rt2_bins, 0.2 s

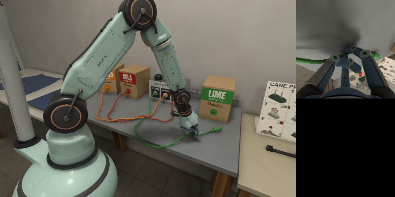R 374 -328 15, 24 -26 -94, 64 -69 35, 16, tips 0 28 102, 8 4 147, -10 3 147. Base. Camera -274 -447 532, 78 45 -44, 49 -87 -2

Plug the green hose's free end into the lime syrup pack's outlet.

0 128 128 128 128 128 128 254 128 127 126 128 128 128 128 128 128 128 128 128
